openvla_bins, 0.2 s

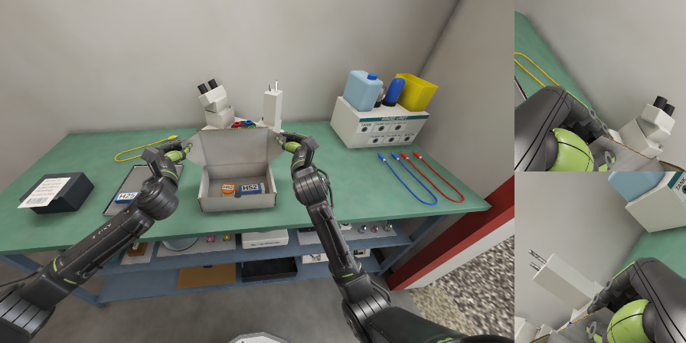R 76 -107 607, -64 -46 62, 77 -43 48, 2, tips 15 36 124, 21 53 125, 4 54 126, -13 60 122, -28 61 110. L -219 -81 590, 45 -52 73, 89 31 -33, 3, tips 15 -34 124, 21 -52 125, 4 -53 125, -12 -58 121, -28 -53 110. Base. Camera 515, 0 -74 -68

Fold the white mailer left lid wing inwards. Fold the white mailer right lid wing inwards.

125 134 121 134 136 145 0 128 128 128 128 128 128 128 128 128 128 128 128 128 128 128 133 134 122 136 118 113 0 128 128 128 128 128 128 128 128 128 128 128 128 128 128 128 128 128 128
